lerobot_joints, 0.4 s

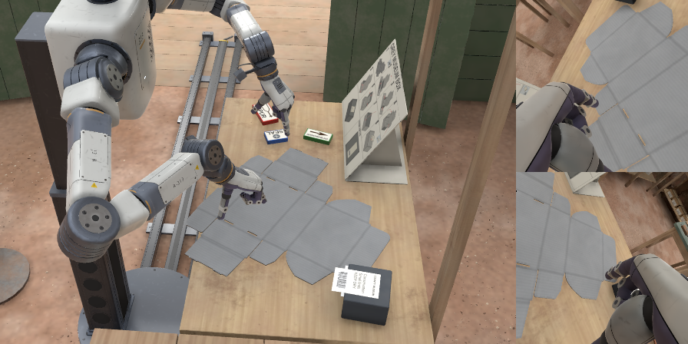R joints 24 73 -51 139 38 -58 31, 379 -228 1045, 2 -11 -99, 82 57 -5, 72, tips 15 -12 123, 15 105 124, 6 44 75, -10 40 66, -21 39 60. L joints 53 49 -72 123 49 -75 40, 429 133 1035, -21 12 -97, -83 50 24, 72, tips 15 12 123, 15 -105 124, 6 -43 75, -10 -40 66, -21 -39 60. Torso joints 879. Base. Camera 484 -1335 2134, -5 75 -66, 100 6 0
{"right_j1.pos": 24.2, "right_j2.pos": 73.4, "right_j3.pos": -51.2, "right_j4.pos": 138.8, "right_j5.pos": 38.4, "right_j6.pos": -57.5, "right_j7.pos": 31.1, "right_grip.pos": 75, "right_thumb_x.pos": 15.1, "right_thumb_y.pos": -12.3, "right_thumb_z.pos": 123.0, "right_index_x.pos": 15.2, "right_index_y.pos": 105.4, "right_index_z.pos": 123.7, "right_middle_x.pos": 5.8, "right_middle_y.pos": 43.9, "right_middle_z.pos": 74.9, "right_ring_x.pos": -9.9, "right_ring_y.pos": 40.0, "right_ring_z.pos": 66.1, "right_little_x.pos": -21.4, "right_little_y.pos": 39.2, "right_little_z.pos": 59.6, "left_j1.pos": 52.6, "left_j2.pos": 48.8, "left_j3.pos": -72.1, "left_j4.pos": 123.3, "left_j5.pos": 49.3, "left_j6.pos": -75.4, "left_j7.pos": 40.2, "left_grip.pos": 75, "left_thumb_x.pos": 15.1, "left_thumb_y.pos": 12.3, "left_thumb_z.pos": 123.0, "left_index_x.pos": 15.2, "left_index_y.pos": -105.4, "left_index_z.pos": 123.7, "left_middle_x.pos": 6.2, "left_middle_y.pos": -43.2, "left_middle_z.pos": 74.6, "left_ring_x.pos": -10.0, "left_ring_y.pos": -40.0, "left_ring_z.pos": 65.9, "left_little_x.pos": -21.1, "left_little_y.pos": -38.5, "left_little_z.pos": 60.4, "t1.pos": 878.8, "forward.pos": 0.0, "left.pos": 0.0, "turn_left.pos": 0.0}

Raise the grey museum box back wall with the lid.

{"right_j1.pos": 21.8, "right_j2.pos": 76.4, "right_j3.pos": -50.2, "right_j4.pos": 141.2, "right_j5.pos": 46.3, "right_j6.pos": -64.2, "right_j7.pos": 36.9, "right_grip.pos": 75, "right_thumb_x.pos": 14.9, "right_thumb_y.pos": -12.0, "right_thumb_z.pos": 123.1, "right_index_x.pos": 15.0, "right_index_y.pos": 105.7, "right_index_z.pos": 124.2, "right_middle_x.pos": 6.2, "right_middle_y.pos": 43.8, "right_middle_z.pos": 75.5, "right_ring_x.pos": -9.9, "right_ring_y.pos": 40.2, "right_ring_z.pos": 66.5, "right_little_x.pos": -21.0, "right_little_y.pos": 39.4, "right_little_z.pos": 59.9, "left_j1.pos": 52.5, "left_j2.pos": 48.8, "left_j3.pos": -72.2, "left_j4.pos": 123.2, "left_j5.pos": 49.2, "left_j6.pos": -75.4, "left_j7.pos": 40.2, "left_grip.pos": 75, "left_thumb_x.pos": 15.1, "left_thumb_y.pos": 12.0, "left_thumb_z.pos": 123.1, "left_index_x.pos": 15.5, "left_index_y.pos": -105.7, "left_index_z.pos": 124.2, "left_middle_x.pos": 6.3, "left_middle_y.pos": -43.2, "left_middle_z.pos": 74.5, "left_ring_x.pos": -10.1, "left_ring_y.pos": -39.9, "left_ring_z.pos": 66.7, "left_little_x.pos": -20.8, "left_little_y.pos": -38.5, "left_little_z.pos": 60.2, "t1.pos": 879.6, "forward.pos": 0.0, "left.pos": 0.1, "turn_left.pos": 0.0}
